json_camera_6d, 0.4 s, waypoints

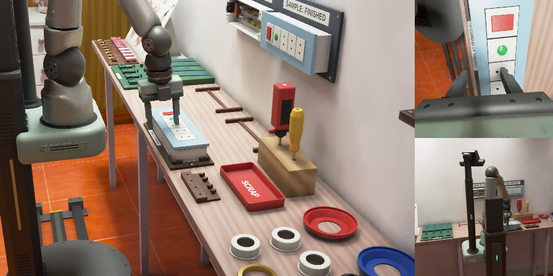R -119 -43 1457, 4 90 43, 95 -17 28, 62. Base. Camera 619, 3 -92 -40
{"arm": {"position": [-0.119, -0.043, 1.457], "rotation": [-0.323, -0.391, 0.862, 0.945, -0.172, 0.277], "gripper": 0.062}, "base": [0.000, 0.000, 0.000]}

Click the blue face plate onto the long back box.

{"arm": {"position": [-0.092, -0.050, 1.463], "rotation": [-0.323, -0.386, 0.864, 0.946, -0.122, 0.299], "gripper": 0.062}, "base": [0.000, 0.000, 0.000]}
